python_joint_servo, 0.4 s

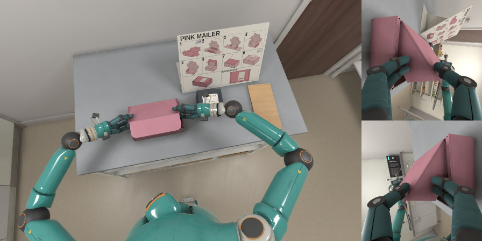R joints 54 65 -47 100 -53 37 -60, 519 -105 1002, 27 88 -39, -7 -38 -92, 44, tips 0 -32 146, 12 27 146, -12 29 146. L joints 41 57 -28 102 -71 45 -49, 518 117 1000, 33 -87 -37, 9 -36 93, 48, tips 0 33 145, 12 -32 147, -12 -33 147. Torso joints 481. Base. Camera 203 -45 1852, 30 -7 -95, -18 -98 1
right.servo_j([0.940, 1.133, -0.823, 1.742, -0.925, 0.648, -1.052])
right.gripper.move(0.044)
right.move_thumb(0.000, -0.032, 0.146)
right.move_index(0.012, 0.027, 0.146)
right.move_middle(-0.012, 0.029, 0.146)
left.servo_j([0.721, 0.990, -0.486, 1.776, -1.240, 0.791, -0.852])
left.gripper.move(0.048)
left.move_thumb(0.000, 0.033, 0.145)
left.move_index(0.012, -0.032, 0.147)
left.move_middle(-0.012, -0.033, 0.147)
torso.move(0.481)
base.move(0.000, 0.000, 0.000)

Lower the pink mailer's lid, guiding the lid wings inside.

right.servo_j([0.943, 1.158, -0.810, 1.735, -0.905, 0.675, -1.044])
right.gripper.move(0.043)
right.move_index(0.012, 0.028, 0.146)
right.move_middle(-0.012, 0.030, 0.146)
left.servo_j([0.721, 0.990, -0.488, 1.778, -1.242, 0.789, -0.849])
left.move_middle(-0.012, -0.030, 0.147)
